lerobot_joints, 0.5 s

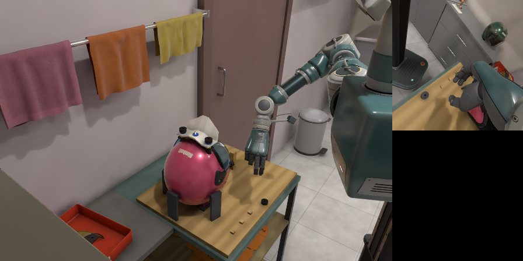R joints 74 102 -113 122 117 -44 -89, 252 -307 951, 1 0 -100, 12 99 0, 32, tips 16 24 124, 24 70 125, 7 70 125, -10 41 66, -21 39 59. Torso joints 825. Base. Camera 330 646 1639, 14 -86 -50, -99 -16 0
{"j1.pos": 73.7, "j2.pos": 102.0, "j3.pos": -112.8, "j4.pos": 121.6, "j5.pos": 117.1, "j6.pos": -44.0, "j7.pos": -89.4, "grip.pos": 33, "thumb_x.pos": 15.8, "thumb_y.pos": 23.7, "thumb_z.pos": 123.8, "index_x.pos": 23.6, "index_y.pos": 70.2, "index_z.pos": 124.9, "middle_x.pos": 6.7, "middle_y.pos": 70.4, "middle_z.pos": 124.9, "ring_x.pos": -9.6, "ring_y.pos": 40.7, "ring_z.pos": 65.6, "little_x.pos": -21.3, "little_y.pos": 39.0, "little_z.pos": 59.4, "t1.pos": 824.8, "forward.pos": 0.0, "left.pos": 0.0, "turn_left.pos": 0.0}

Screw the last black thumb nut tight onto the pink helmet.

{"j1.pos": 67.4, "j2.pos": 91.6, "j3.pos": -128.3, "j4.pos": 110.2, "j5.pos": 135.7, "j6.pos": -25.9, "j7.pos": -114.7, "grip.pos": 33, "thumb_x.pos": 15.6, "thumb_y.pos": 23.6, "thumb_z.pos": 123.8, "index_x.pos": 23.6, "index_y.pos": 70.3, "index_z.pos": 124.9, "middle_x.pos": 6.7, "middle_y.pos": 70.5, "middle_z.pos": 124.9, "ring_x.pos": -9.6, "ring_y.pos": 40.7, "ring_z.pos": 65.6, "little_x.pos": -21.5, "little_y.pos": 39.1, "little_z.pos": 58.8, "t1.pos": 824.6, "forward.pos": 0.1, "left.pos": 0.0, "turn_left.pos": 0.0}
